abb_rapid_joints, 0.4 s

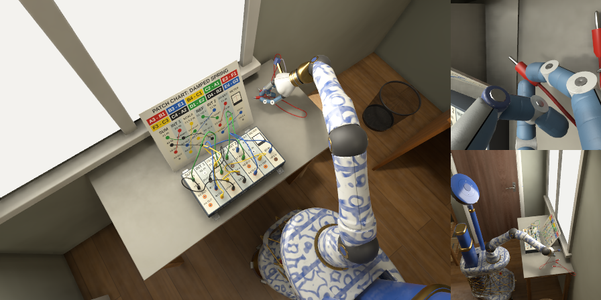R joints 14 45 -22 70 61 74 75, 669 -116 74, 40 55 -74, -44 -59 -68, 17, tips 0 28 102, 10 3 146, -9 6 146. Torso joints 329. Base. Camera 267 357 995, 30 -22 -93, -58 -82 1
MoveAbsJ [13.7,44.6,-22.4,70.0,61.5,74.4,75.0], vmax, fine, tool0;
g_MoveTo 16.6;
Set_thumb [0.0,28.1,102.1];
Set_index [9.9,3.1,145.7];
Set_middle [-8.7,5.9,146.1];
Set_torso [329.2];
Set_base [0.0,0.0,0.0];

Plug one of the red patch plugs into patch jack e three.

MoveAbsJ [13.7,43.4,-22.7,68.4,60.5,76.1,77.3], vmax, fine, tool0;
g_MoveTo 19.0;
Set_thumb [0.0,28.5,101.8];
Set_index [-10.8,2.8,135.1];
Set_middle [13.3,0.1,133.1];
